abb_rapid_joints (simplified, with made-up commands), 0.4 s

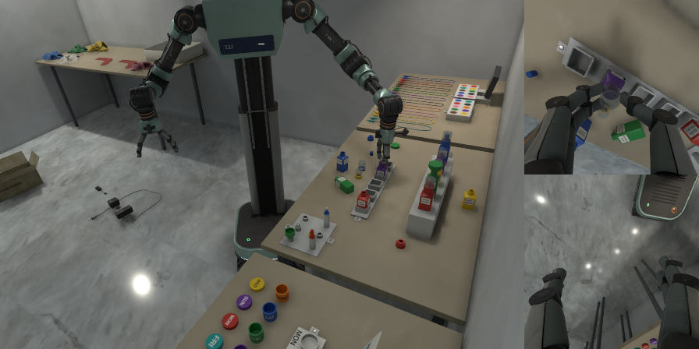R joints 0 38 109 39 -105 -90, 410 -386 222, 0 0 -100, -21 98 0, 126, tips 0 -75 146, 12 74 147, -12 74 147. L joints 3 42 74 42 -85 166, 399 530 109, -7 0 -100, 100 -5 -7, 19, tips 0 18 145, 12 -19 146, -12 -17 146. Torso joints 901. Base. Camera 1658 141 897, -83 -7 -55, -3 100 -9
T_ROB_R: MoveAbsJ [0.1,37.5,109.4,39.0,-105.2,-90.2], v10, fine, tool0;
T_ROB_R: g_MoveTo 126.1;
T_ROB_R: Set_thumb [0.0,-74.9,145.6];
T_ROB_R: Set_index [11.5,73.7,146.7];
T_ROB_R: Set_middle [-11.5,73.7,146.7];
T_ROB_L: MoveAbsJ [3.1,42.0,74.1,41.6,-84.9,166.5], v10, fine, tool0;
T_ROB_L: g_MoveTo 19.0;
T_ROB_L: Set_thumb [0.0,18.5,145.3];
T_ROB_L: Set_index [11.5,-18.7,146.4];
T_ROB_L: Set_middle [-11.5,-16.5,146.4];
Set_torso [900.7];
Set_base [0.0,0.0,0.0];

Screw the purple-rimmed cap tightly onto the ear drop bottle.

T_ROB_R: Set_index [11.5,73.6,146.8];
T_ROB_R: Set_middle [-11.5,73.6,146.8];
T_ROB_L: MoveAbsJ [1.1,41.9,77.1,39.8,-83.8,129.2], v30, fine, tool0;
T_ROB_L: g_MoveTo 3.7;
T_ROB_L: Set_thumb [0.0,2.4,138.3];
T_ROB_L: Set_index [11.5,-5.7,141.4];
T_ROB_L: Set_middle [-11.5,-5.2,142.5];
Set_base [0.1,0.1,0.0];
